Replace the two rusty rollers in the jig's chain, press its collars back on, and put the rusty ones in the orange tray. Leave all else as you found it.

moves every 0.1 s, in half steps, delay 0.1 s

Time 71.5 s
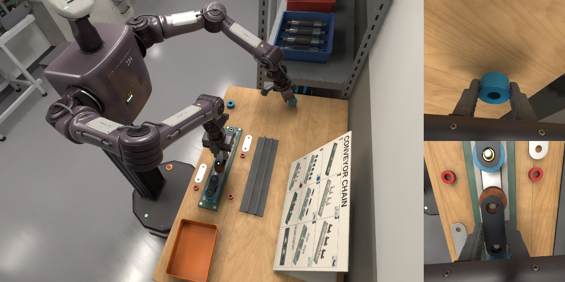C553 R482718391500600500595500469029e441619337 L570729466542591504490500600040e485633503

R498488499e500488504
L498498499e505498485
hold
hold
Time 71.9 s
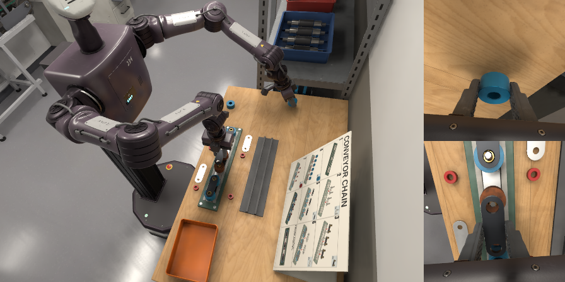C553 R482718391500600500595500469029e441617337 L570729466542591504490500600040e485632502

R509498480 L477494494501492498500
R524498458 L458490487501484498500
R536504435 L435488479500482500500
R545514422 L418490473501482503500
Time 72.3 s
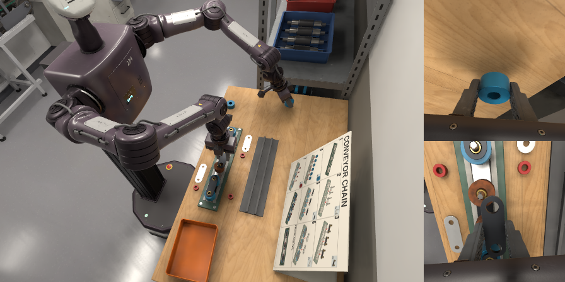C553 R488718383500600500595500469029e440617335 L562728463542590508481500598040e484631505

R543536427 L410490470502482501500
R536556442 L408490471500482500500
R520564465 L407494472500482500500
R506562487499500497500 L409498473502482501500
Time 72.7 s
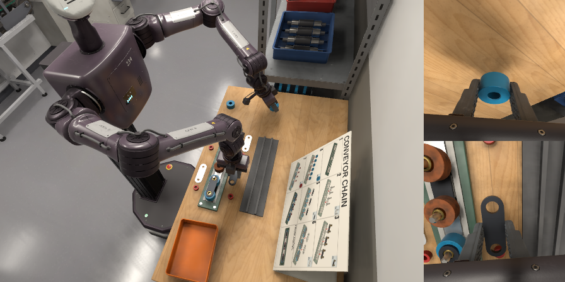C553 R496729370499600500595501469029e440624335 L542726457541590513468500595040e483631508

R498546499 L415504474501482503500e508506473
R496528498 L425514476499482502500e509510471
R498512499 L452528484500486500500e508520473
L477536492502492501500e508522477
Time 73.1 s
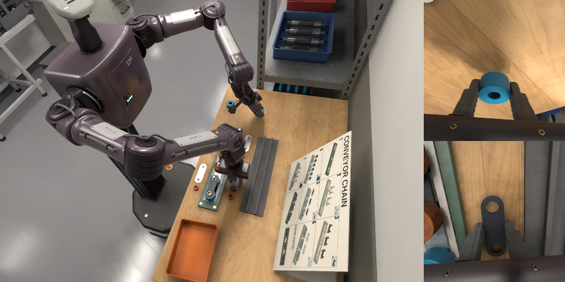C553 R496737369500600500595500469029e441629336 L527730452538591518456500590040e485633504

L495532497e505518480
R497498501500500500514 L498524499500498500514e503512488
R497498501500500500513 L497510501
L496500500
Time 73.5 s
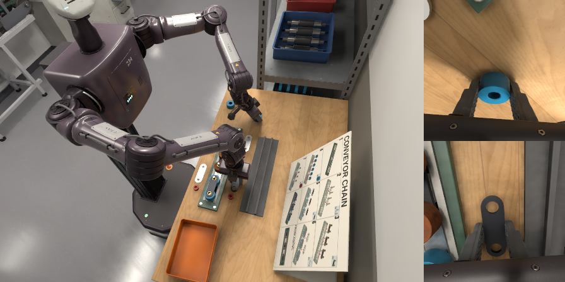C553 R496737369500600500595500469029e441628336 L527735452537591520454500589045e485636501

R496498500
hold
hold
hold
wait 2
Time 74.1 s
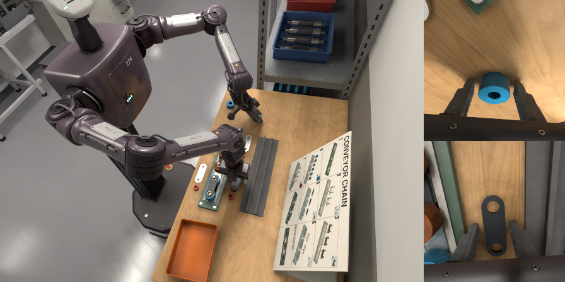C553 R496737370500600500595500469042e441628336 L527735452537591520454500589054e485636501

R497474501 L497486501
R495446502500500500512e495466496 L497474501
R485424509e492450494 L496462500499498502500
R468416521e486454487 L492456503498492504500e503470497
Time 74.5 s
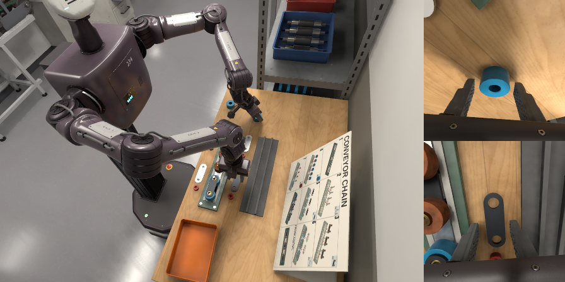C553 R495727370500600500595500469042e440622334 L526730452537591520454500589054e485634503

R448430542e486466487 L482462511494482508500e501460498
R431458554e491482491 L468476521491472514500e497464503
R437484550e496494498 L456486533491468516500e494472522
R455504536 L448492542489468515500e487476534
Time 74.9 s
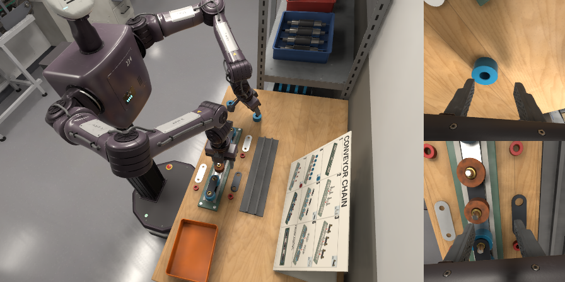C553 R483716381501600500595499469054e437616331 L520724456525595520438500578054e484626506

R476508520 L441498546487468514500e481486546
L441500546488466512500e476502557
L442502544488466512500
R496500498 L440506543486468511500
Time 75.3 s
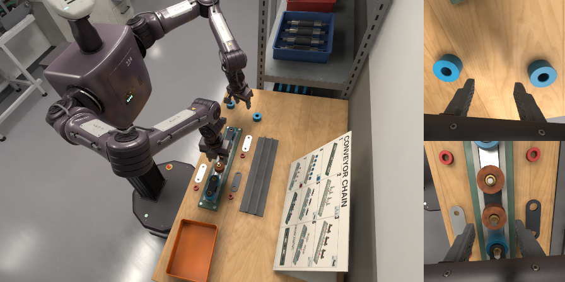C553 R480717383500600500595500469054e437616331 L508725467511598515420500560054e478625519

L444506540484468510500
L447504537484468510500
L460504530485468509500
L474502519486470507500
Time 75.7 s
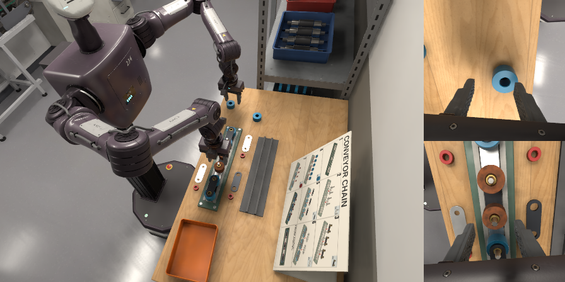C553 R480717383500600500595500469054e437617331 L497726475502600504408500538054e468627533

L486500507489482504500
hold
hold
hold
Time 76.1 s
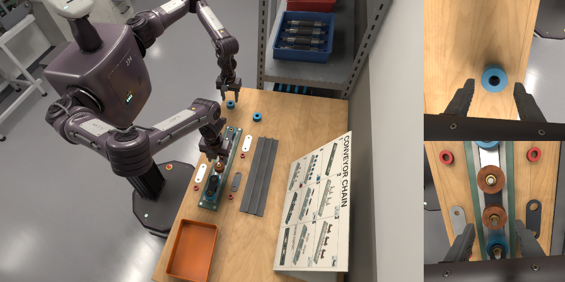C553 R480718383500600500595500469054e437617331 L496726476500600500405500531054e464628536

R498516499 L497510501
R497532501 L496522500
R498544499 L496532498
R499550497 L498536499
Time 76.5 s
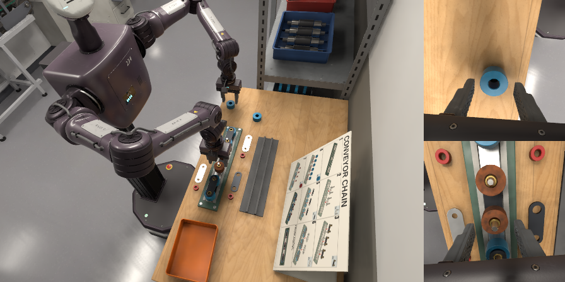C553 R480724383500600500595500469054e438620332 L496731476500600500405500531054e465630535

R496540498 L498528499
R496522498 L498516499
R496508500
hold
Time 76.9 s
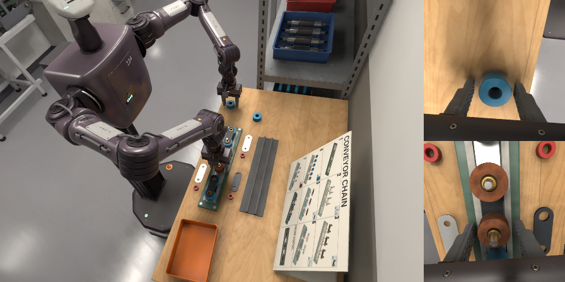C553 R480730383500600500595500469054e439624333 L496736476500600500405500531054e466631534

hold
R498500499500500500460 L498498499500500500460
R499500497500500500460 L498498499500500500460
R498498499500500500460 L496498498501500498460
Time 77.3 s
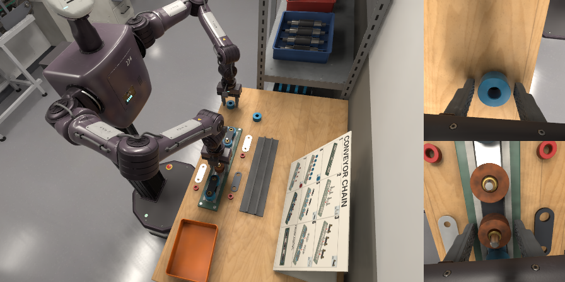C553 R480730383500600500595500469054e439624333 L496736476500600500405500531054e466631534

L496498498e509492491
R496498498500500500460 Le507492494
R496498498500500500490 L499498497500500500460
R496498498500500500490 L498498499500500500490
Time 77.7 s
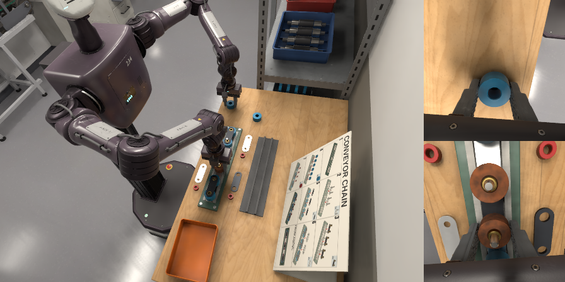C553 R480730383500600500595500469041e439624333 L496736476500600500405500531040e467630534

R498492499500500500490 L498488499500500500490
R498482499 L496478498500500500490
R498462499 L496472498
R496444498e492466494 L497470501
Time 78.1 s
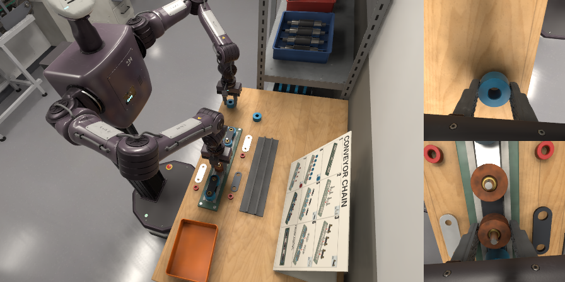C553 R480725383500600500595500469041e439622332 L496731476500600500405500531040e466629535

R496442498e494464499 L498480499
R496452498
R498472499 L498498499
hold
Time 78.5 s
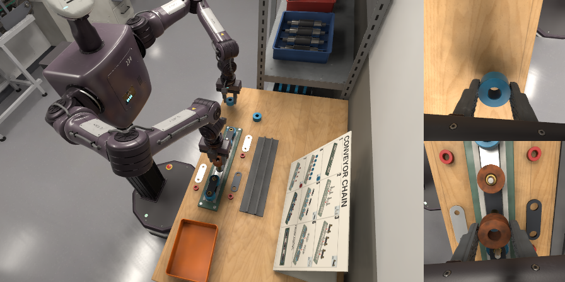C553 R480716383500600500595500469041e437616331 L496730476500600500405500531040e465628535

hold
hold
R500496480 L493484481
R504494458501500498500 L490470460
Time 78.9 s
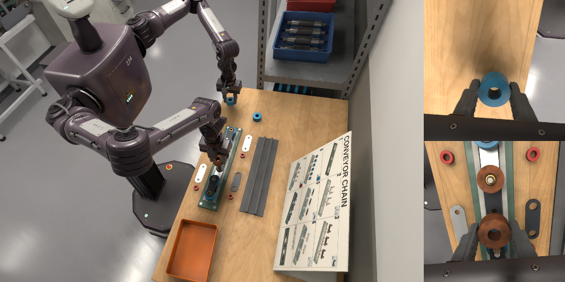C553 R480716382500600500595500469041e436616331 L495728475500600500405500531040e466628535

R510500432 L486466430
R514508412 L482468406
R517510402 L480474396
R516512404e478500477 L479480393e553490410
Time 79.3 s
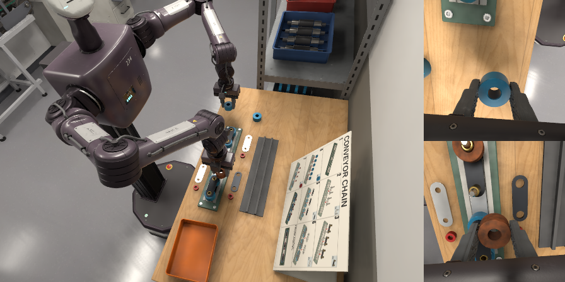C553 R484718364500600500595500469041e430617323 L492722456500600500405500531040e476626522

R516514408e483500484 L478482395e548490401
R516514408 L478484395e542482400
R515516406 L478486395e533478394
R514518407 L480486396e523472387
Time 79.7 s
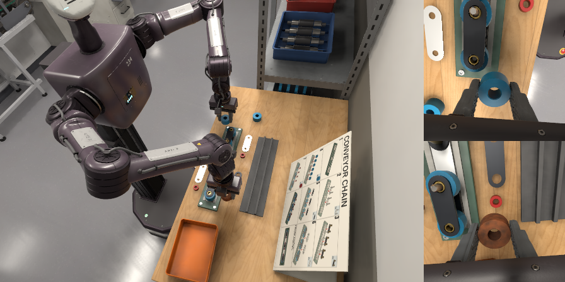C553 R488722343500600500595500469041e426617319 L488719432500600500405500531040e485622500

R516522408e497532492 L481488394e514474388
R515526415 L481490394e506490388
R510526436 L481492394e499502396
R507520461 L481494399e492506399
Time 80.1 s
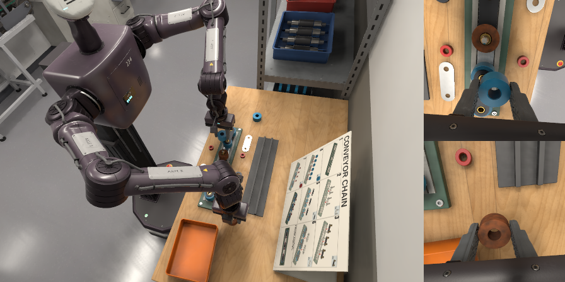C553 R491728324500600501595500469041e425623317 L484717408500600501405500531040e487619476

R502510486 L480494400e483506398
R498500499 L479496402e473490397
L481500421e471492414
L488502444e479506442
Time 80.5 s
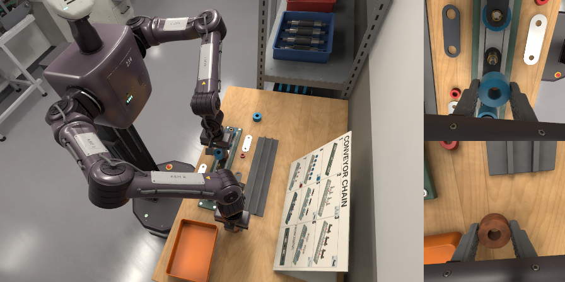C553 R492730322500600500595500469041e425624317 L480717386500600501405500531040e482618455

L495502473
hold
hold
hold
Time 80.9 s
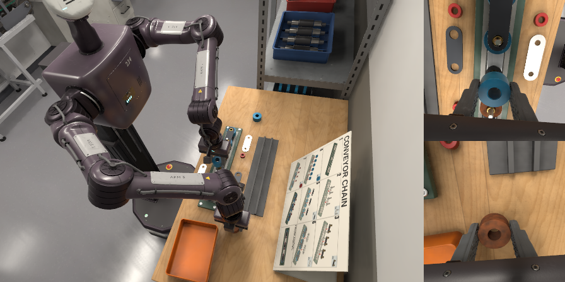C553 R492730322500600500595500469041e426624318 L480717383500600500405500531040e481619451

hold
hold
R498496504 L498498504
L501500507
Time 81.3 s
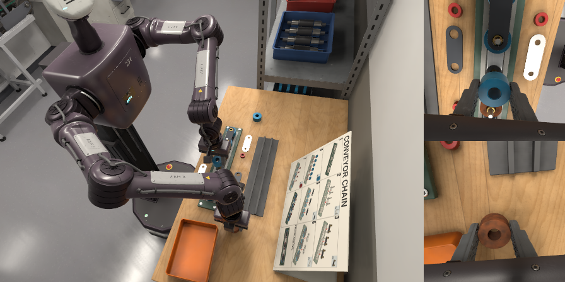C553 R492730322500600500595500469041e425624318 L480717382500600500405500531040e481619451

hold
hold
hold
L497498501
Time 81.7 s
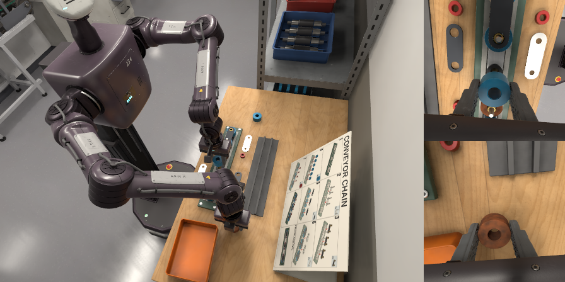C553 R492730322500600500595500469041e426624318 L480717383500600500405500531040e481619452

R497504503 L497502501
R497516503 L498508504
R498522504 L498516504
R501520503 L499526502
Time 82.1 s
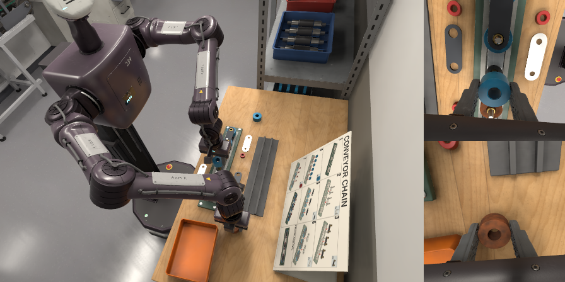C553 R492734322500600500595500469041e426626318 L480719383500600500405500531040e481620451

R499514502 L499532502
L498534504
L498534504
L498534504
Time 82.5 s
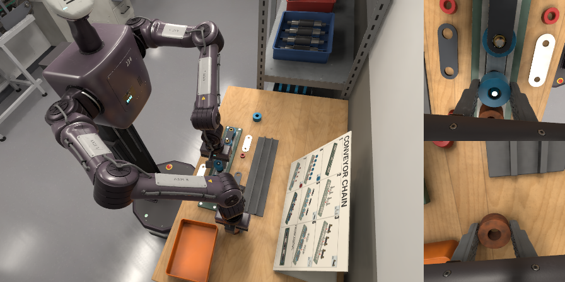C553 R492736322500600500595500469041e427627318 L480727383500600500405500531040e481625450

L498524504
L498510504
hold
hold
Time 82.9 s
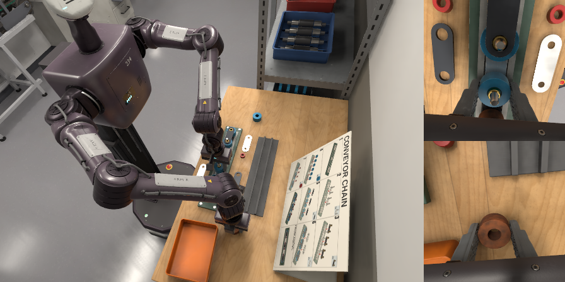C553 R492736322500600500595500469041e427627318 L480730383500600500405500531040e481627450

hold
hold
R500498504
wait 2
R499498502
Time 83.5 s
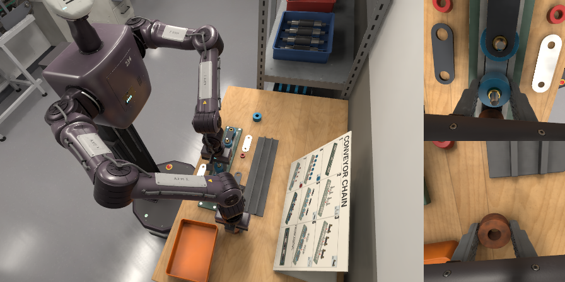C553 R492736322500600500595500469041e427627319 L480730383500600500405500531040e481627449

hold
hold
L499502502
R499498502500500500514 L499500502500500500515
R499498502500500500513 L499500502500500500514
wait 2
L498498504
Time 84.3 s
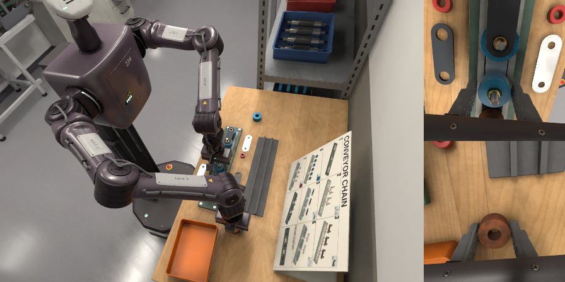C553 R492736322500600500595500469054e427627319 L480730383500600500405500531054e480627449

hold
R497494503 L498494504
R497480503 L498476504
R498464504 L498454504
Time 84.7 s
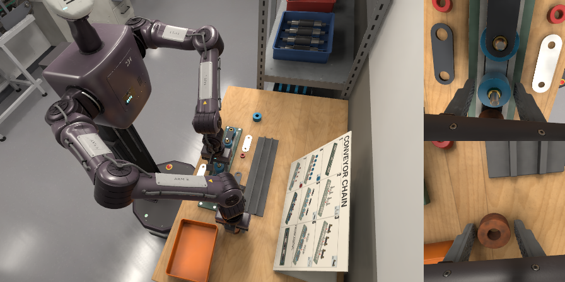C553 R492735322500600500595500469054e427626318 L480730383500600500405500531054e481626450

R499454513 L498434504500502500500e499460506
R495452526 L501424507500506500500e498450510
R494456552 L516442532500514500500
R492466575 L532468554500522500500
